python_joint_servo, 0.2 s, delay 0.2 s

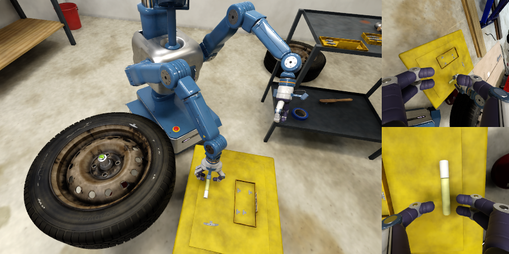R joints 124 -11 74 -2 -43 147, 650 -168 380, 12 -11 -99, -72 -70 -1, 36, tips 0 -27 129, 12 26 131, -12 26 131. L joints 149 1 78 36 -47 88, 693 129 649, 45 -44 -78, 17 -81 56, 37, tips 0 28 129, 12 -26 130, -12 -26 130. Torso joints 189. Camera 914 -479 1239, -52 38 -77, 56 83 3
right.servo_j([2.169, -0.190, 1.293, -0.040, -0.747, 2.564])
right.gripper.move(0.036)
right.move_thumb(0.000, -0.027, 0.129)
right.move_index(0.012, 0.026, 0.131)
right.move_middle(-0.012, 0.026, 0.131)
left.servo_j([2.606, 0.017, 1.354, 0.632, -0.819, 1.532])
left.gripper.move(0.037)
left.move_thumb(0.000, 0.028, 0.129)
left.move_index(0.012, -0.026, 0.130)
left.move_middle(-0.012, -0.026, 0.130)
torso.move(0.189)

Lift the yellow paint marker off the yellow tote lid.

right.servo_j([2.102, -0.202, 1.283, -0.054, -0.691, 2.592])
right.move_thumb(0.000, -0.027, 0.130)
right.move_index(0.012, 0.027, 0.131)
right.move_middle(-0.012, 0.027, 0.131)
left.servo_j([2.606, 0.017, 1.355, 0.633, -0.819, 1.531])
left.move_thumb(0.000, 0.029, 0.129)
